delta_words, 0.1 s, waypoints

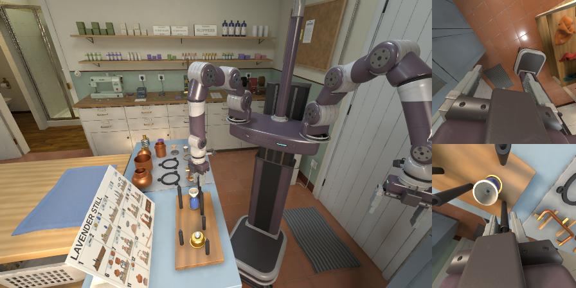R -77 618 748, 0 100 0, -75 0 66, 30. L 542 469 418, 0 100 0, -86 0 50, 94. Base. Camera 1585, 0 48 88, 100 -1 0

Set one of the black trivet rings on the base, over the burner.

R left 2 up 36 tipaway 0 L right 0 tipaway 0 B500500500
